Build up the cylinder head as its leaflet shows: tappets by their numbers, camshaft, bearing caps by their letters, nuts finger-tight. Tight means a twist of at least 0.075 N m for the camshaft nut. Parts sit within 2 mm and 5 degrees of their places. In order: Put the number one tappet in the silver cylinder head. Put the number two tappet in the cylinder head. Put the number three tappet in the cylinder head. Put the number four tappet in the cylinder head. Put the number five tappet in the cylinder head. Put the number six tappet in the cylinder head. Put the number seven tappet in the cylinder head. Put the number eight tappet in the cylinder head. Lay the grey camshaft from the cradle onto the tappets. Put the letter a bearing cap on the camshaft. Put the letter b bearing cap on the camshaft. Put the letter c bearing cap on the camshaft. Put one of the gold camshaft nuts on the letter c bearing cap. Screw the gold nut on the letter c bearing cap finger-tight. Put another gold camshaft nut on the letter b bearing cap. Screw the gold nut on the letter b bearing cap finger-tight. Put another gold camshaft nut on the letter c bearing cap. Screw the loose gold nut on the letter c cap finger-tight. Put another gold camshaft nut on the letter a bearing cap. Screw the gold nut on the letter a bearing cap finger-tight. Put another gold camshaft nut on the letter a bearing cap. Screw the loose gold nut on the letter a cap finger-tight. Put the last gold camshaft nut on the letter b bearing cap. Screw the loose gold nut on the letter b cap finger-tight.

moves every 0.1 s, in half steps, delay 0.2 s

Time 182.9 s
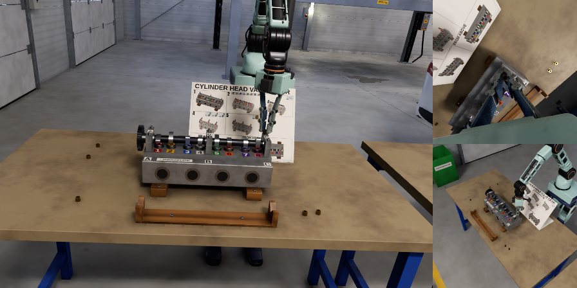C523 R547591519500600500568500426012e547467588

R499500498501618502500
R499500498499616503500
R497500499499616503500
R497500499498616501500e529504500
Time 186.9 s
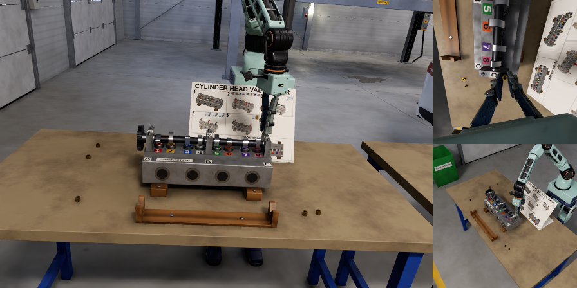C523 R547591519500600500456500590013e521473588

hold
hold
hold
R500500500500548500500
R500500500500598500500e527488501
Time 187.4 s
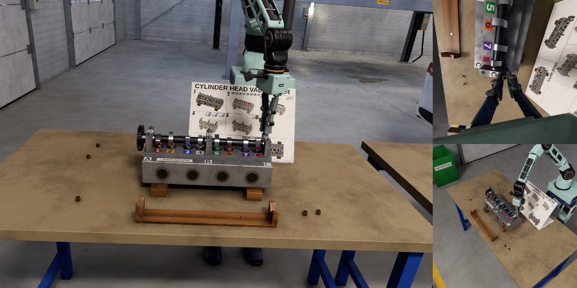C523 R547591519500600500455500589012e521473588

R500500500500618500500
R500500500501616502500
R500500500501618502500
R500500500501616502500
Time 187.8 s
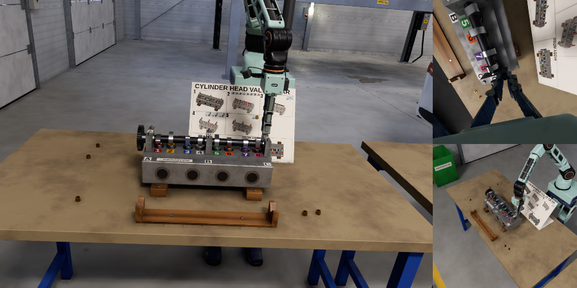C523 R547591519501600500522500598012e528470588

R500500500500618500500
R500500500500618500500
R500500500501616502500
R500500500501614502500
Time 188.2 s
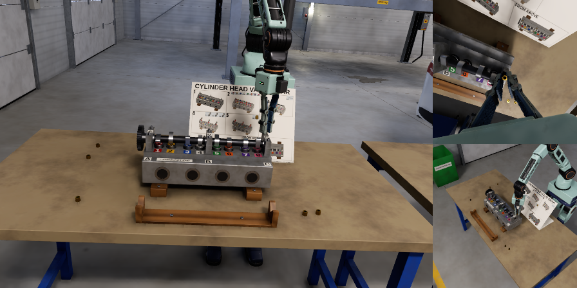C523 R547591519501600500589499546012e536468588

R500500500500618500500e531496499
R500500500498616501500
R500500500499616503500
R500500500500618500500
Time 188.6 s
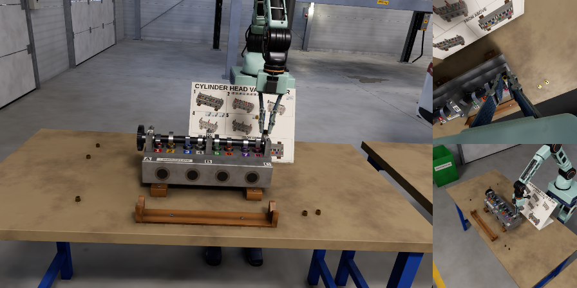C523 R547591519501600500593499462012e543467588

R500500500500616500500
R500500500500614500500
R500500500500618500500
R500500500501618502500e531504499
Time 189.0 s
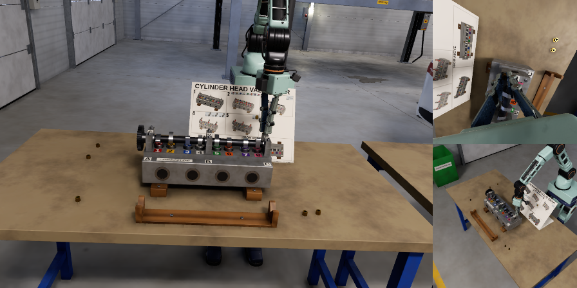C523 R547592519501600500531500405012e551467588

R500500500501616502500
R500500500500618500500
R500500500498618501500
R500500500499616503500
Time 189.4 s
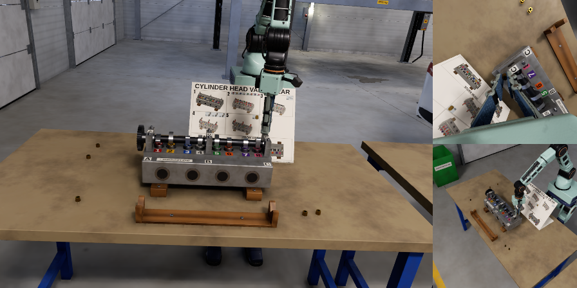C523 R547592519501600500447500415012e558468587

R500500500501616502500
R500500500500608500510
R500500500498566501500
R500500500501526502500
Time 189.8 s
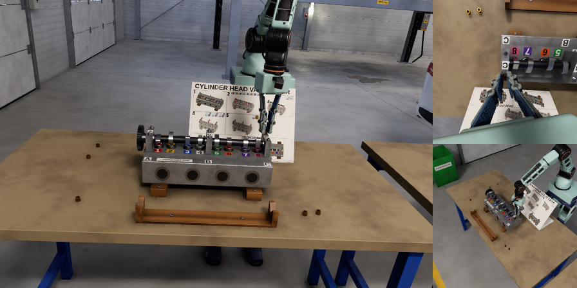C523 R547592519500600500401501485012e565469587

R500502500501504502500
R500502500500492500500
R500500500500452500500
R500500500500412500500
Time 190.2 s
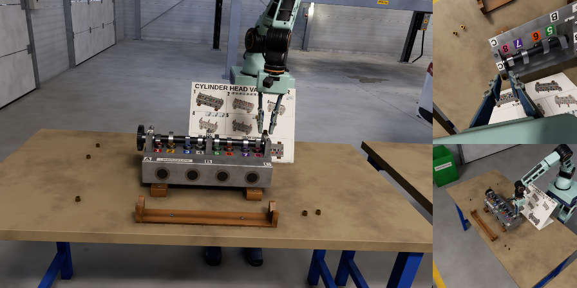C523 R547592519500600500400500506023e567470587

R500500500500392500500
R500500500500386500500
R500498500500388500500
R500500500502386499500e458494502
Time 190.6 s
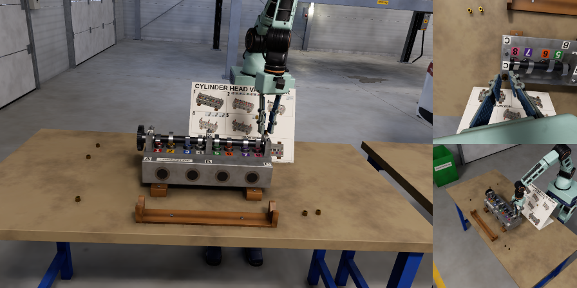C523 R547592519500600500416500445023e561468587

R500500500502390499500
R499500498500388500500
R500500500500388500500
R500500500500388500500
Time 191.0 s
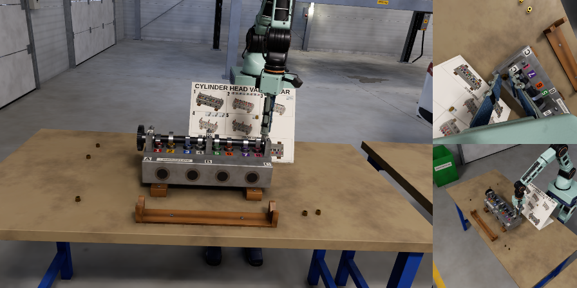C523 R547592519500600500486500401023e553467588

R500500500502388499500
R500500500502388499500
R500500500500388500500
R500500500500388500500
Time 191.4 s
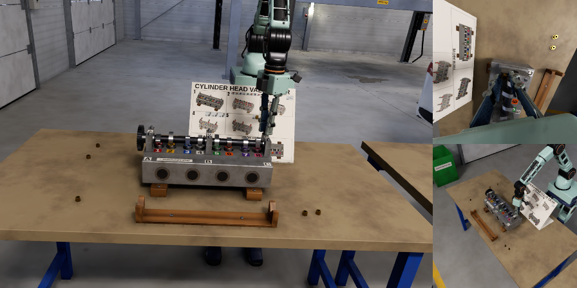C523 R547592519500600500564500423023e546467588

R500500500500388500500
R500500500502388499500
R500500500502388499500e457506500
R500500500500388500500
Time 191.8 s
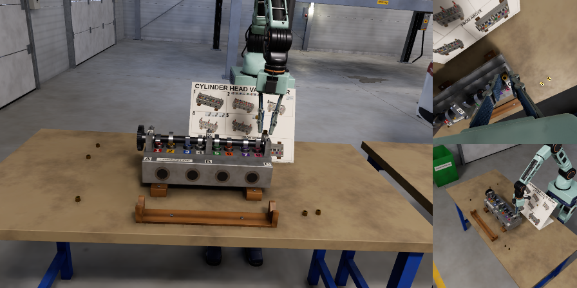C523 R547592519500600500600500507023e539467588

R498500501500388500500
R501500502502396499485
R500500500500434500500
R499500498500476500500
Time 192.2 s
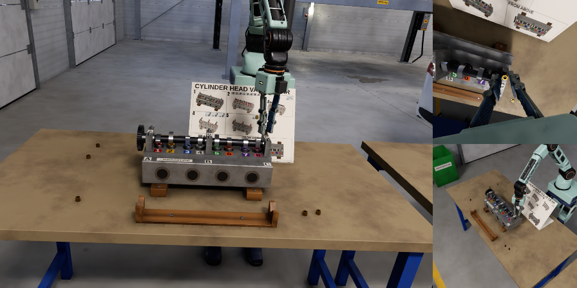C523 R547591519500600500564500577022e531469588

R500500500
hold
hold
hold
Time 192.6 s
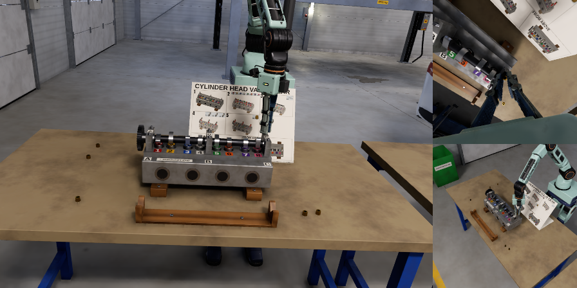C523 R547592519500600500555500584012e530469588

hold
R500500500500548500500
R500500500500596500500
R500500500500616500500
R500500500500616500500
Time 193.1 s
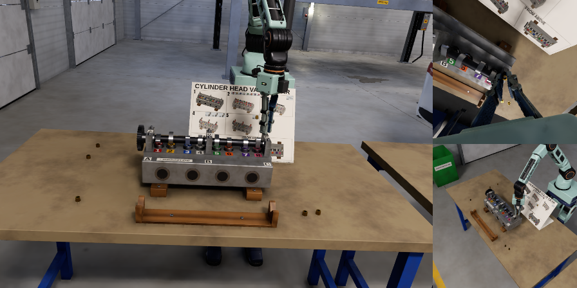C523 R547592519500600500580500560012e533469588

R500500500500616500500
R500500500500614500500
R500500500500614500500
R500500500501612502500
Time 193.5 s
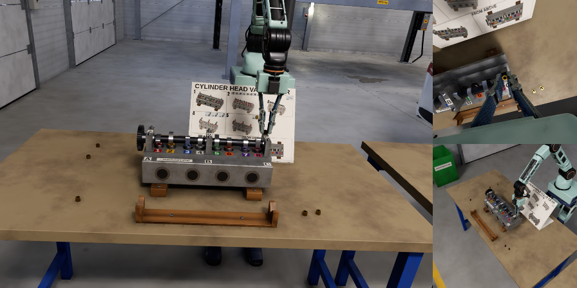C523 R547592519501600500597499478012e541467588

R500500500501614502500
R500500500500616500500e527498501
R500500500498616501500
R500500500500614500500
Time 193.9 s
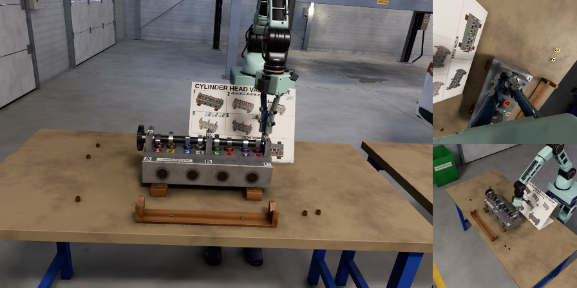C523 R547592519501600500538500407012e548467588

R500500500500614500500
R500500500501610502500
R500500500501594502500
R500500500500574500500
